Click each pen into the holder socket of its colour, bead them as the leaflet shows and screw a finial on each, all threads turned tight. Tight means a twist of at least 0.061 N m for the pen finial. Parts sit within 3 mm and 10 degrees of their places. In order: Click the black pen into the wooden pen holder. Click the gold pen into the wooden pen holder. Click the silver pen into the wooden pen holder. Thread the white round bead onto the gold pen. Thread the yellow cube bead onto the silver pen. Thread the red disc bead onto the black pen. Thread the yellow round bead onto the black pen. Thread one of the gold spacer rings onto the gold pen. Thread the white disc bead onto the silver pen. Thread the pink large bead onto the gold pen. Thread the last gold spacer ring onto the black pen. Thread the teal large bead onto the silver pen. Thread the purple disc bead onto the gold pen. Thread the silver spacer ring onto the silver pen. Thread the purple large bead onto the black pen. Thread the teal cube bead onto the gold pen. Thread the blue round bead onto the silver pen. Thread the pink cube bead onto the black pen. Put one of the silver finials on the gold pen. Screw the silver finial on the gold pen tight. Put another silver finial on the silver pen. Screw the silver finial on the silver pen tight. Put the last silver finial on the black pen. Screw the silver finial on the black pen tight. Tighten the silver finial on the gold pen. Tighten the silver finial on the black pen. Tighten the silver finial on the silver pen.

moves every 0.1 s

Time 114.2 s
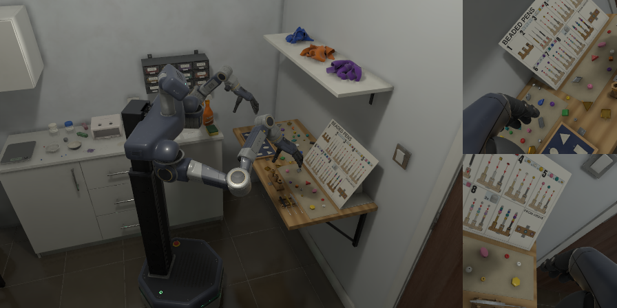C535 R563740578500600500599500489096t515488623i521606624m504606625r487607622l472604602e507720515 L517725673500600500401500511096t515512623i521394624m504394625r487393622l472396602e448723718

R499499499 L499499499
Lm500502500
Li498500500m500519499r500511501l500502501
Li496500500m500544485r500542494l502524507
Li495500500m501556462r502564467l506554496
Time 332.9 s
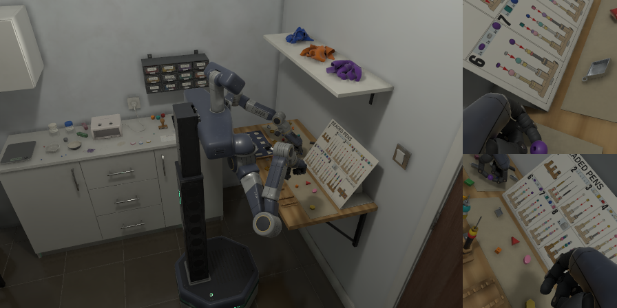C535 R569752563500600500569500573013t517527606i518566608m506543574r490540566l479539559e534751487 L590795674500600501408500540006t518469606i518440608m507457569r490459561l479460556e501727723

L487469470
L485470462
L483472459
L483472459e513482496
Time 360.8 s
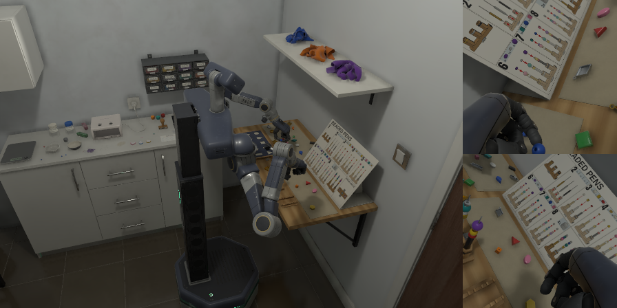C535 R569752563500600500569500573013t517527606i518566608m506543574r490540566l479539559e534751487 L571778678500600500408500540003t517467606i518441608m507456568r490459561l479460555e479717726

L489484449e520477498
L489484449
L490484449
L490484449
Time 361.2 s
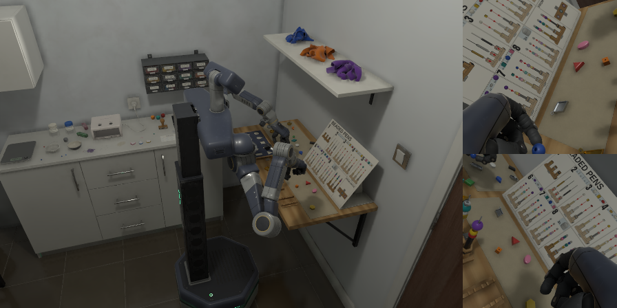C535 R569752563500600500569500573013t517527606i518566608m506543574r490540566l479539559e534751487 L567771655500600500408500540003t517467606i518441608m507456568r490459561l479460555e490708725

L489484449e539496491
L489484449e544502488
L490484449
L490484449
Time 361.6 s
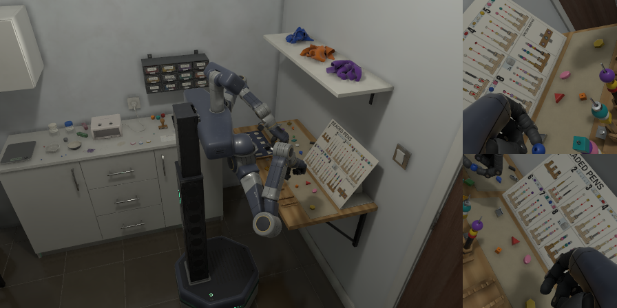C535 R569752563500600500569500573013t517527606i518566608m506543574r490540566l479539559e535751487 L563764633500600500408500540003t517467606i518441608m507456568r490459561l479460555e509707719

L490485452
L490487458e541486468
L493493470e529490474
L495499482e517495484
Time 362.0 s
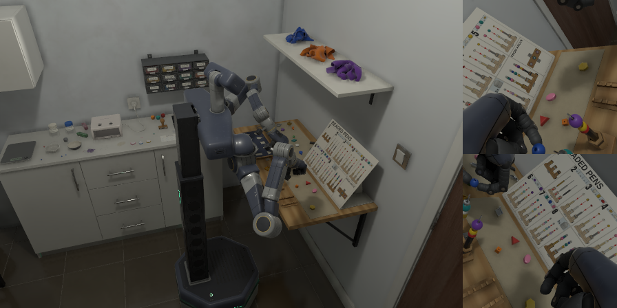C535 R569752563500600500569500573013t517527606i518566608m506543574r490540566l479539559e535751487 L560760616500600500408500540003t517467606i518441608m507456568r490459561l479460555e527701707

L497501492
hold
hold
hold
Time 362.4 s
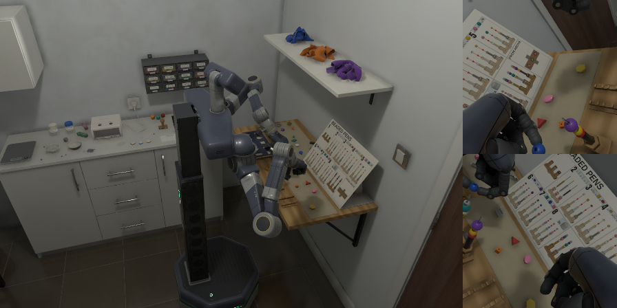C535 R569752563500600500569500573013t517527606i518566608m506543574r490540566l479539559e535751487 L560760615500600500408500540003t517467606i518441608m507456568r490459561l479460555e529701705

hold
hold
L499500501
L498500502
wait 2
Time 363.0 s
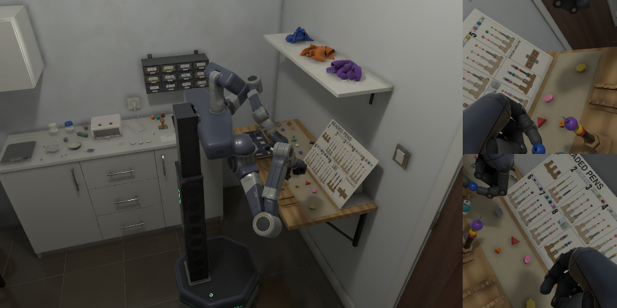C535 R569752563500600500569500573013t517527606i518566608m506543574r490540566l479539559e534751487 L559760616500600500408500540003t517467606i518441608m507456568r490459561l479460555e529701705

hold
L499503500
L499507500
L499507500
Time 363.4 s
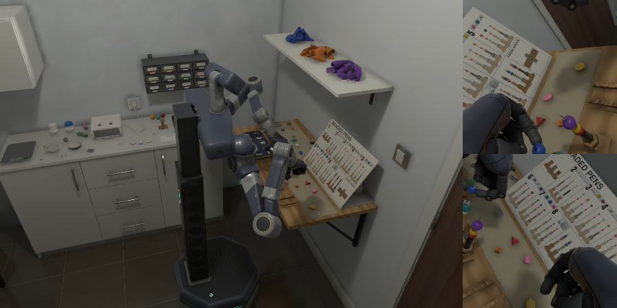C535 R569752563500600500569500573013t517527606i518566608m506543574r490540566l479539559e534751487 L560762616500600500408500540003t517467606i518441608m507456568r490459561l479460555e529702705

L499506500
L499504500
L498503501
L498503501
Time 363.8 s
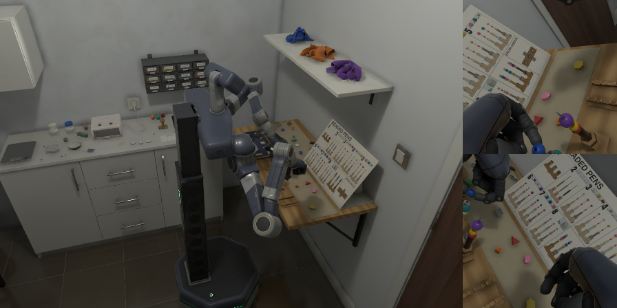C535 R569752563500600500569500573013t517527606i518566608m506543574r490540566l479539559e534751487 L559764616500600500408500540003t517467606i518441608m507456568r490459561l479460555e530703705

L499504500
L499505500
L499507501
L499507501
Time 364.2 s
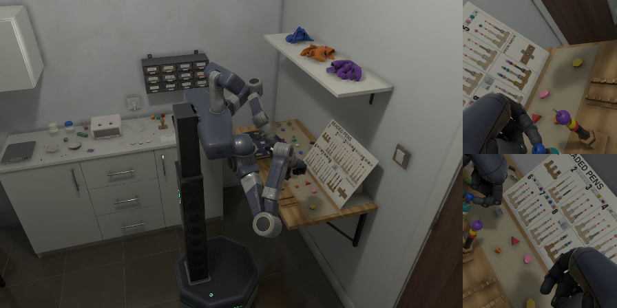C535 R569752563500600500569500573013t517527606i518566608m506543574r490540566l479539559e535751487 L560767616500600500408500540003t517467606i518441608m507456568r490459561l479460555e530705705

L499506500
L499503500
hold
hold
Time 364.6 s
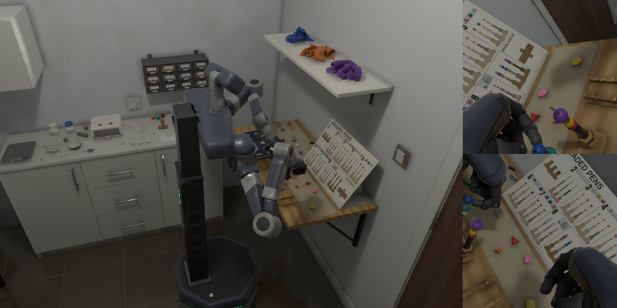C535 R569752563500600500569500573013t517527606i518566608m506543574r490540566l479539559e535751487 L560768616500600500408500540003t517467606i518441608m507456568r490459561l479460555e531706705

Lt501500500
Lt500500499i500501500
Lt500502500i500498500
Lt500503501i500497500
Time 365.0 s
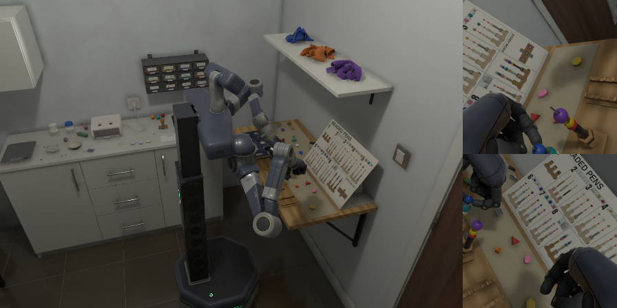C535 R569752563500600500569500573013t517527606i518566608m506543574r490540566l479539559e535751487 L560768616500600500408500540005t518468606i518440608m507456568r490459561l479460555e531706705

Lt500504501i500496500
Lt499505501i499494500m500500501r500500501l500500501
Lt500502500m500500503r500500502l500500502
Lm500500504r500500503
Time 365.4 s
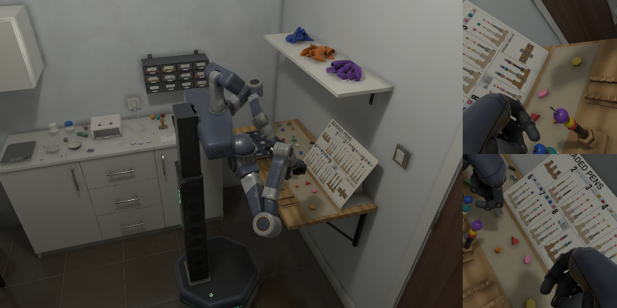C535 R569752563500600500569500573013t517527606i518566608m506543574r490540566l479539559e534751487 L560768616500600500408500540012t517472607i517434608m507456570r490459562l479460557e531706705

Lm500500504l500500502
Lr500500502l500500502
Lr500500502
Lm499500501
hold
Lr500501501
hold
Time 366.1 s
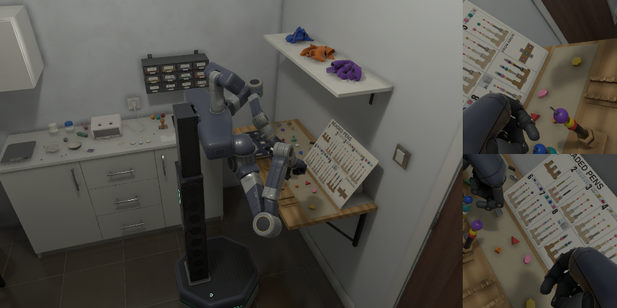C535 R569752563500600500569500573013t517527606i518566608m506543574r490540566l479539559e534751487 L560768616500600500408500540012t518472607i517434608m506456574r490459565l478460559e531706705

R500499496 L499496501i500501500
R502499489 L499488501e497490499
R504500481 L500483507500498500500
R506500474 L503483519500496500500
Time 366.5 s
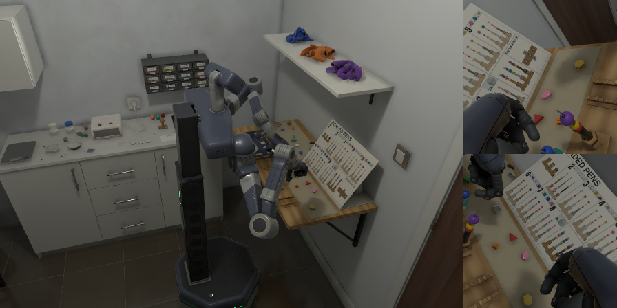C535 R570752558500600500569500573013t517527606i518566608m506543574r490540566l479539559e530753487 L560764617500600500408500539012t518472607i517434608m506456574r490460566l478460559e529703706

R507499474 L507488533500493500500
R506499479 L510495543500491500500e463501527
R503500487 L511502548500490500500e460504526
L511506549500488500500e461507523
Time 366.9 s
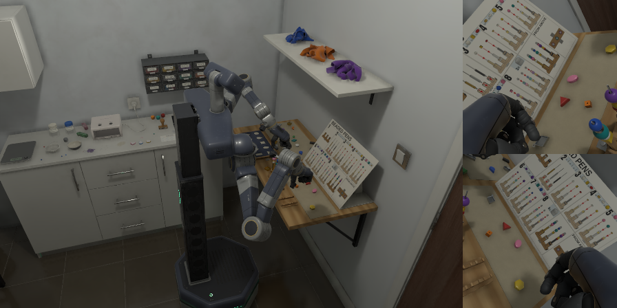C535 R573752549500600501569500573013t517527606i518566608m506543574r490540566l479539559e524756487 L564761634500600500404500527012t518472607i517434608m506456574r490460566l478460559e513703716

R499499499 L510510548500487500500e465508517
L510513547500487500500e468507513
L511515546501487499500
L511516546501487499500
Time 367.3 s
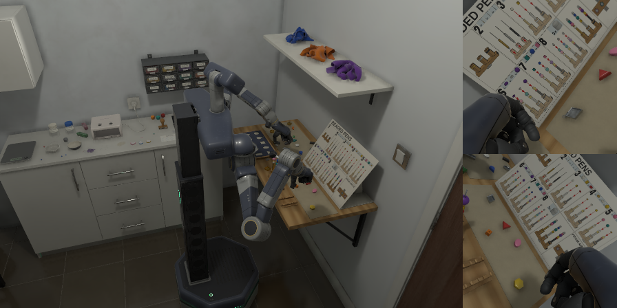C535 R573752549500600500569500573013t517527606i518566608m506543574r490540566l479539559e524756487 L569767655500600500400500508012t518472607i517434608m506456574r490460566l478460559e499707723

L511517546500486500500
L510518546500486500500e481509505
L510517546501486500500
L510517545501486500500
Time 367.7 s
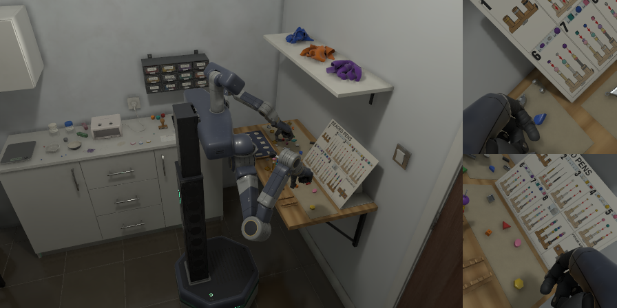C535 R573752549500600500569500573013t517527606i518566608m506543574r490540566l479539559e524756487 L574775676500600500401500487012t518472607i517434608m506456574r490460566l478460559e490712725

L510517545500487499500
L510517545500488499500e492510501
L510517546501488500500e496506501
L511517545501488500500e498509501
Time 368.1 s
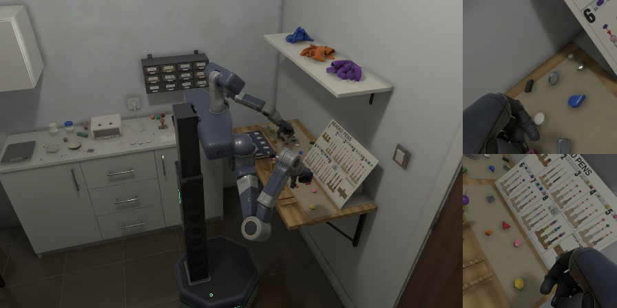C535 R573752549500600500569500573013t517527606i518566608m506543574r490540566l479539559e524756487 L579783696500600500405500468012t518472607i517434608m506456574r490460566l478460559e486716726

L509518541500490500500e499512500
L507520534500492500500e500514500
L505520524501494499500e504513499
L502519511
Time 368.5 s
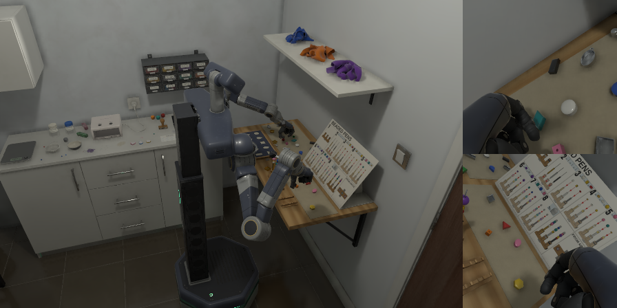C535 R573752549500600500569500573013t517527606i518566608m506543574r490540566l479539559e524756487 L583792711500600500410500456012t518472607i517434608m506456574r490460566l478460559e486722726

L500513503
hold
L499500499500500500500
hold
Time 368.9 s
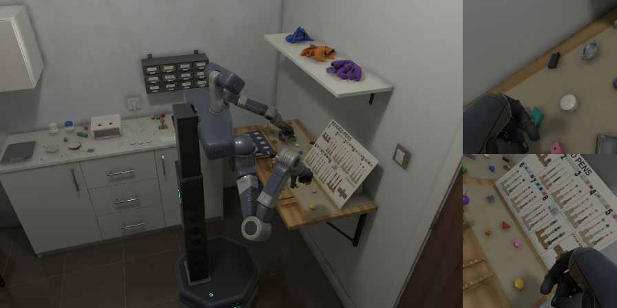C535 R573752549500600500569500573013t517527606i518566608m506543574r490540566l479539559e524756487 L583795712500600500410500456012t518472607i517434608m506456574r490460566l478460559e487724726

hold
hold
hold
L499499499
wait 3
L500501499500501500500
L501502499500503500500
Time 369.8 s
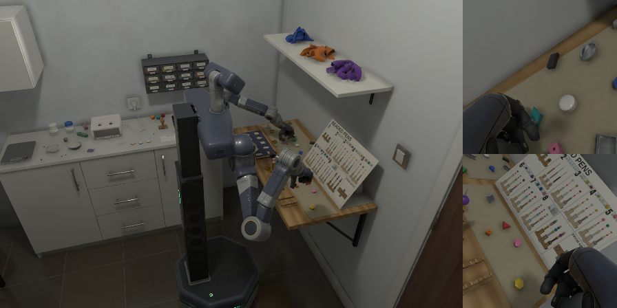C535 R573752549500600500569500573013t517527606i518566608m506543574r490540566l479539559e524756487 L583796712500600500410500457012t518472607i517434608m506456574r490460566l478460559e487724726

L501504499500504500500
L502505499500505500500
L502507499500507500500
L502508499500508500500
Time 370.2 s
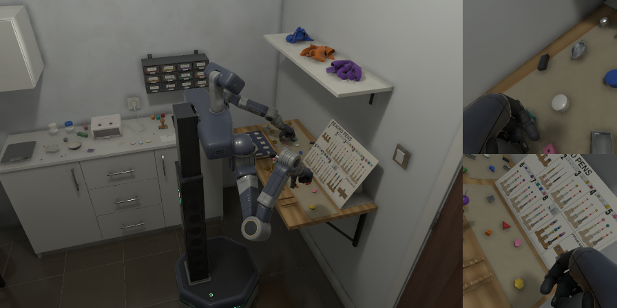C535 R573752549500600500569500573013t517527606i518566608m506543574r490540566l479539559e524756487 L584799711500600500406500465012t518472607i517434608m506456574r490460566l478460559e487725726

L501510499500507500500
L501510499500505499500
L500510498e503504499
L499508499
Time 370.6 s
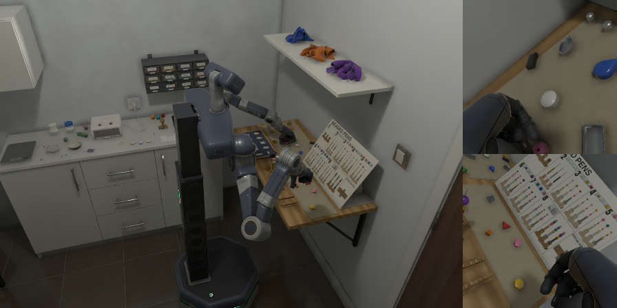C535 R573752549500600500569500573013t517527606i518566608m506543574r490540566l479539559e524756487 L585803711500600500404500471012t518472607i517434608m506456574r490460566l478460559e488727725

L499504500500500500500
hold
hold
Lt500495500i501505500
L499499501
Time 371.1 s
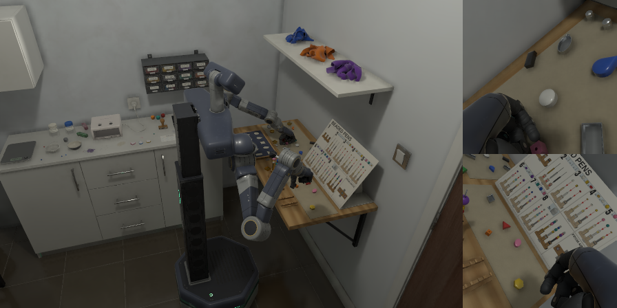C535 R573752549500600500569500573013t517527606i518566608m506543574r490540566l479539559e524756487 L585804711500600500404500471008t518470607i518436608m506456574r490460566l478460559e488727725

hold
Li500505500
Li500505500
Lt500498500i500505500
